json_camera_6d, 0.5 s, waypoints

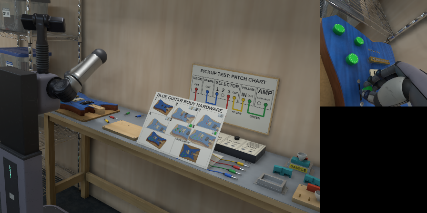R -602 -51 2019, -8 96 28, -10 -29 95, 2, tips 15 31 104, 20 47 106, 4 45 104, -8 36 47. Base. Camera 655, 8 -96 -28
{"arm": {"position": [-0.602, -0.051, 2.019], "rotation": [-0.992, -0.049, -0.118, -0.099, -0.288, 0.953], "gripper": 0.002, "thumb": [0.015, 0.031, 0.104], "index": [0.020, 0.047, 0.106], "middle": [0.004, 0.045, 0.104], "ring": [-0.008, 0.036, 0.047]}, "base": [0.000, 0.000, 0.000]}

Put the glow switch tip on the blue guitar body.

{"arm": {"position": [-0.602, -0.051, 2.020], "rotation": [-0.994, -0.098, 0.048, 0.074, -0.275, 0.959], "gripper": 0.000, "thumb": [0.010, 0.037, 0.101], "index": [0.018, 0.039, 0.104], "middle": [0.005, 0.044, 0.104], "ring": [-0.008, 0.036, 0.047]}, "base": [0.000, 0.000, 0.000]}
